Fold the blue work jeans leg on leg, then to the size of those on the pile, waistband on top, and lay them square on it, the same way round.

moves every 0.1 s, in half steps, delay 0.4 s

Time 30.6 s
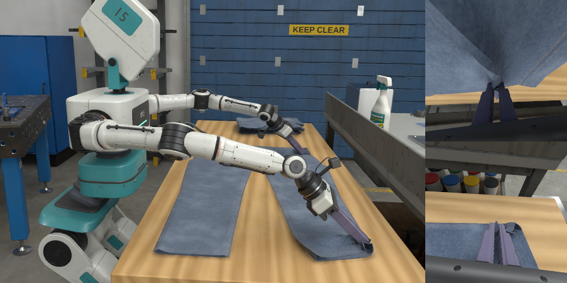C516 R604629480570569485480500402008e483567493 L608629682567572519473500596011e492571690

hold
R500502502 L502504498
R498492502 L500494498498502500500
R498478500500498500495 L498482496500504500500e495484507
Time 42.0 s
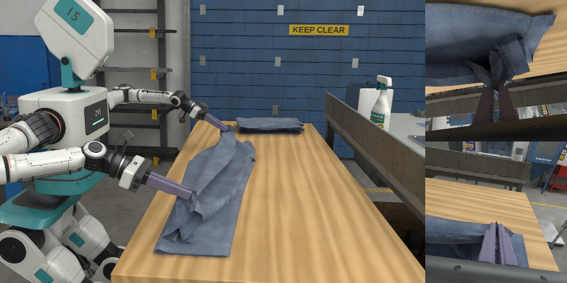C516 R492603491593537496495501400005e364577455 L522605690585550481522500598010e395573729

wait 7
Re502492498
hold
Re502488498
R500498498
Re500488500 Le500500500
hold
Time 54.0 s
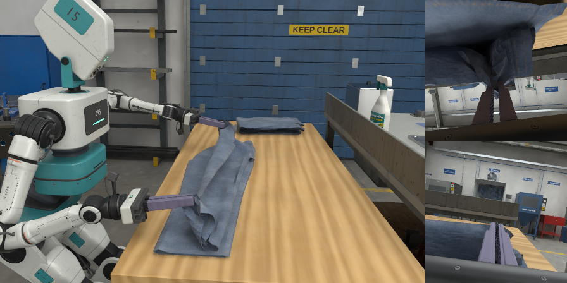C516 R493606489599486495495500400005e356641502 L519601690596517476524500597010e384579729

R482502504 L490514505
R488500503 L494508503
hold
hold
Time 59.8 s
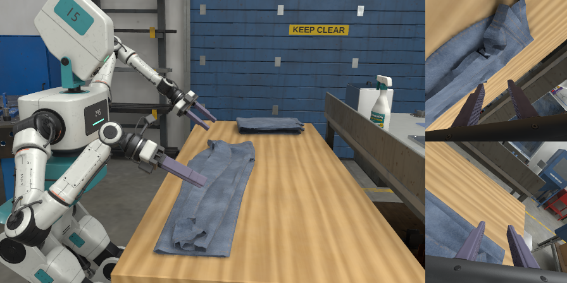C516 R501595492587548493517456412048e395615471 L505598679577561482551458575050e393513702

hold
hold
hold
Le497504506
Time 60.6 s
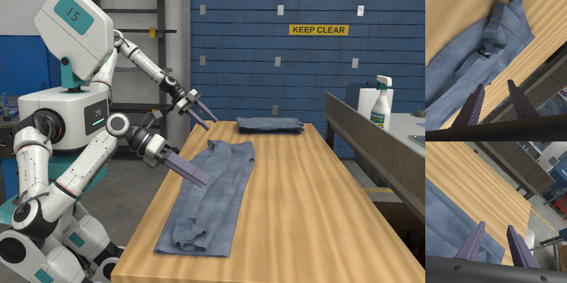C516 R501595493584554494523455414048e399611469 L506598677574565483555456571050e396509696

Le499504506
hold
Le497504506
hold
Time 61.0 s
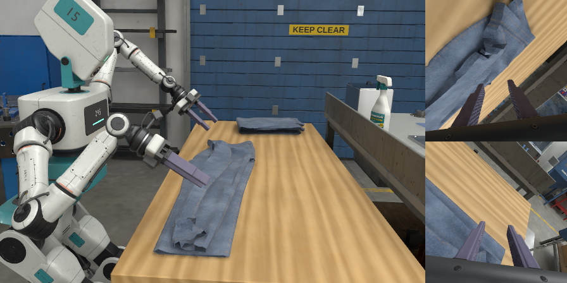C516 R501595493584554494523455414048e399611469 L506598677574565483555456571050e396510698

Le497504506
Le495506511
Le495510515
Le494514517
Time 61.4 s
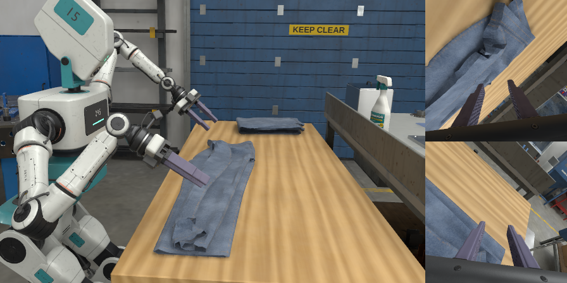C516 R501595493584554494523455414048e399611469 L506598677574565483555456571050e395510699

R502500504497498506500 L500500496504502504497e495522527
R507500509492494517500 L503500490511506509500e503530534
R509500513486490524500 L509500487517510512500e515528529
R508502515487486527500 L507504485518514516500e526522517
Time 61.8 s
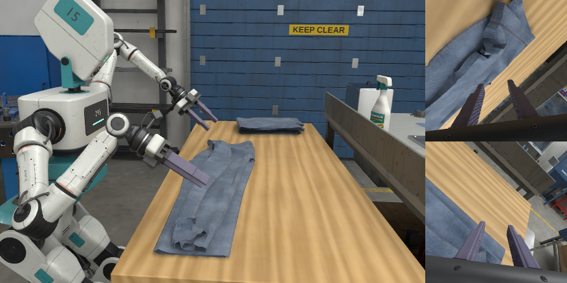C516 R501595493584554494523455414048e399611469 L506598677574565483555456571050e395512701

R508500515487486527500 L506502483518514516500e531518511
R506500518487486527500 L506502483516514516500e535516507
R504500518489484527500e547452509 L506502483516514516500e536510498
R504500518491484527500e537444504 L504504483516516516500e539502490
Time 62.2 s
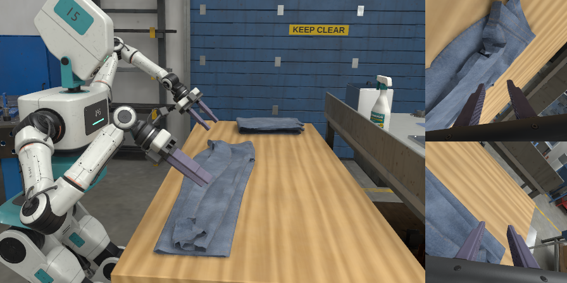C516 R503595495578562494531452418048e406606470 L507598675570570485560454565047e395517707

R502502516491484527500e535444507 L504504483516516516500
R500504518491482527500e533450511 L506504483514516517500
R498504518493482527500e531452513 L506504483512516517500
R498504518493482527500e530452515 L506504483512516517500
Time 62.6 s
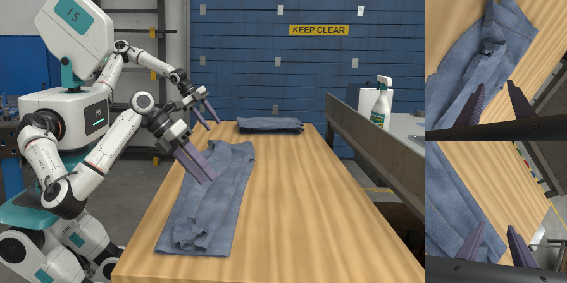C516 R504596499564577495550454427048e417597472 L508598672558580488573455552047e403520708

R496506519495480527500e528454515 L504506483512516519500e545510485
R492508517495480527500e524458516 L505508485512518519500e547520491
R488508517495480527500e522462518 L505508489510518517500e545522491
R486508516497480526500e520464518 L505508491510518517500e545520489
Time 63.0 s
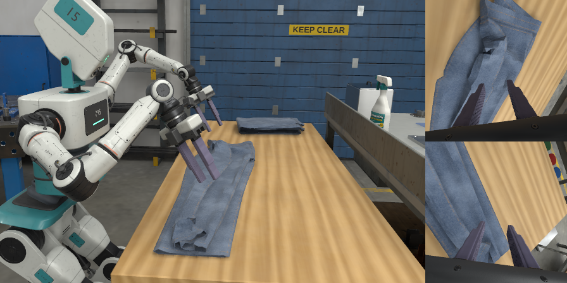C516 R504596503547588496568461438048e425586474 L509599668546588490584461538047e412520704

R486510516499480526500e518466518 L503508492510518519500e547522485
R486512516499480526500e518464518 L505508491508516519500e547524483
R484512518499480526500e516462520 L505508491508516519500e546524479
R482512518501480526500e514460521 L505510491508518519500e546524477
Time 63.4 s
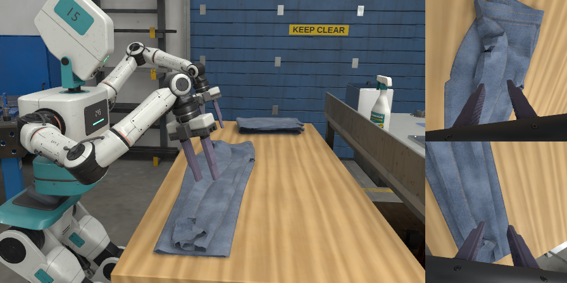C516 R502598506528596498583475450048e430576478 L510600665532595493593470523047e422523701

R482512520503482526500e514462523 L505510489506518519500e545522471
R482514522503482526500e515464525 L507510489504518520500e545518463
R479514526505480526500e517468528 L507510487504518520500e544516457
R477516529505480526500e515472529 L507510485504518520500e544524459
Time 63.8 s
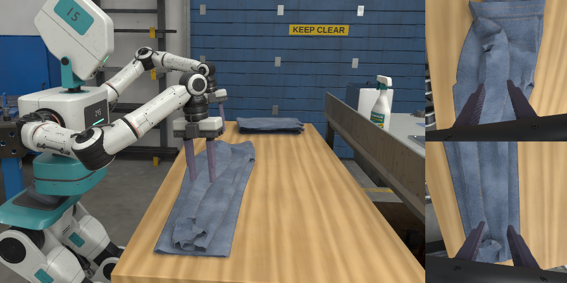C516 R499600510508600499593492464048e434568482 L511602663517599497598484509047e432528697

R477516530505482526497e515474531 L506510483504518520497e549548469
R475518533506482523500e515478533 L506512483504518518500e553576483
R479514526506486519500e513484525 L501512492501514514500e539574492
L500506498501506508500e519540494
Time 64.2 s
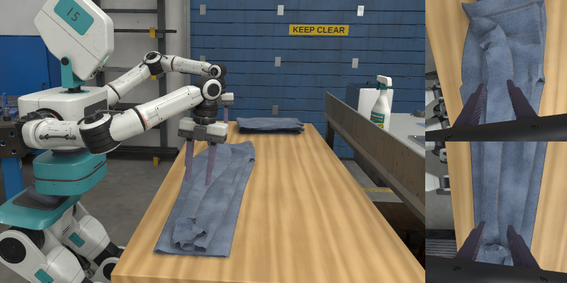C516 R495603515488599501597512478048e437561487 L512604661501600499600499495047e442532689

R496500502
R500500500500500500500
L500500500
hold
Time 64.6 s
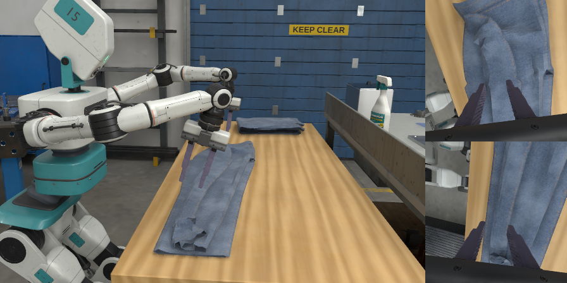C516 R490607521470595502595530492045e440556494 L513607658488599502598513482044e452545685

hold
hold
hold
hold
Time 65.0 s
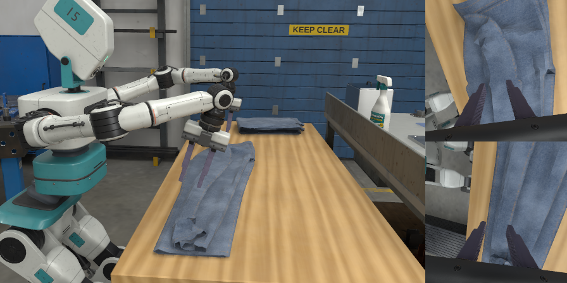C516 R489607522469595502595531492045e441556495 L513607658487599503597514482044e453547684

R500508500500500498500 L506508499500500498500
R502516500499500494500e491496487 L512516499500498496503
R504524500499500492500e488496483 L514524501499498494500
R504526502501500490500e488498481 L514528501499498490500e495500513
R504530504501500490500 L514532501499498490500e493498513
R506534501499500488500 L516532500497498490500e493500513
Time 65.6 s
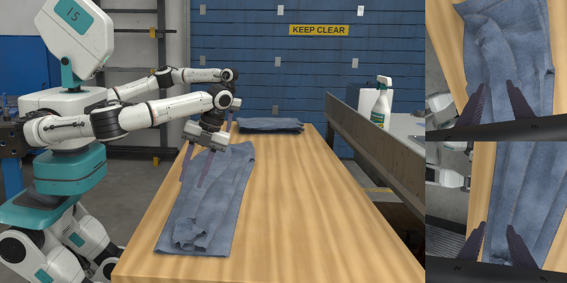C516 R489607522470595502595530492045e440556494 L514607658487599502598513482044e453547684

R506536501499500488500 L518536500497498488500e493504515
R506536501499500488500 L518536500499498488500e493504513
R506534501501500488500 L518534500499498488500e495504511
R506534501501500488500 L518534502497496488503e497504510
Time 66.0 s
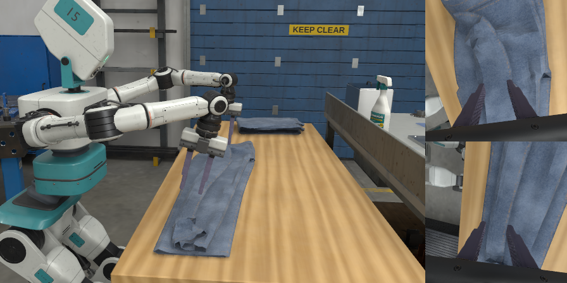C516 R490613522477597502597523492045e438556490 L517613658493600502598507483047e452548686

R506532501499500488500 L516532502497496490500e497504508
R506528501499500490500 L514530501499498490500e497500506
R504524502499500492500 L512524501499500492500
R502520500499500494500 L510518499499500494500
